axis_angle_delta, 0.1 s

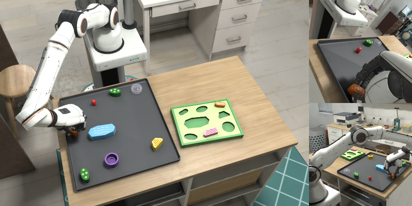R 547 -289 897, 0 0 -100, -47 88 0, 16, tips 21 48 176, 34 85 178, 9 86 178, -14 58 83, -30 58 75. Base. Camera 1370 -208 2040, -58 21 -79, 33 94 0

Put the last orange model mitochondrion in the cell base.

position: 0.1 0.1 2.0; gripper: 0.1; thumb: 0.1 1.1 -0.3; index: -0.1 -0.6 -0.2; middle: 0.0 -0.5 -0.2; ring: -0.1 0.1 -0.3; little: 0.0 0.1 -0.2
base: 0.0 0.0 0.0
